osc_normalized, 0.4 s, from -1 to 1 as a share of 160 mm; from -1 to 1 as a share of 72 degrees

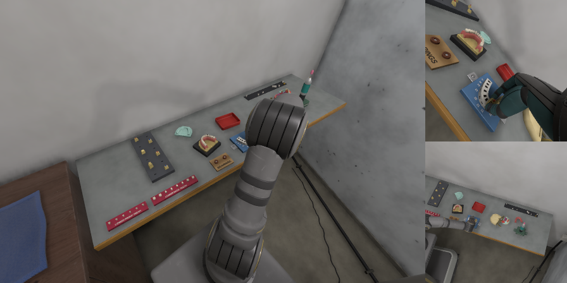R 319 -355 37, 1 0 -100, 100 6 1, 5, tips 13 26 104, 14 50 105, 5 38 52. Base. Head -39 48. Camera 1 108 608, 52 -43 -74, -63 -78 0

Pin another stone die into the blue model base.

[0.000, 0.000, 0.000, 0.000, 0.000, 0.000, 0.72, -0.002, -0.029, 0.000, -0.001, 0.030, 0.001, 0.000, 0.000, 0.000, 0.000, 0.000, 0.000, 0.000, 0.000]
